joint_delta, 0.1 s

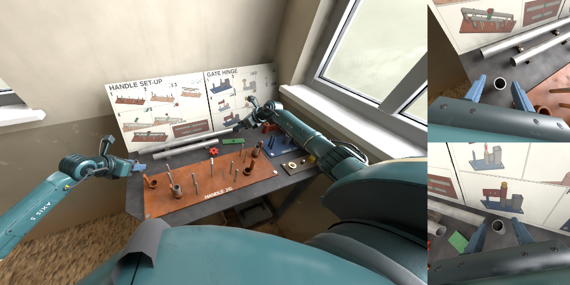R joints 40 43 -30 65 -108 54 -34, 636 -368 45, 59 32 -74, 49 -87 1, 55. L joints 40 39 -51 96 -127 55 2, 554 137 43, 49 -42 -76, -65 -76 0, 55. Torso joints 446. Base. Head -20 45. Camera 106 -29 527, 67 -25 -70, -35 -94 0

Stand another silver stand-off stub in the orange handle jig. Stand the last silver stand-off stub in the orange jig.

R500500500500500500500460 L499499501502494502508460 B500500500 E500500
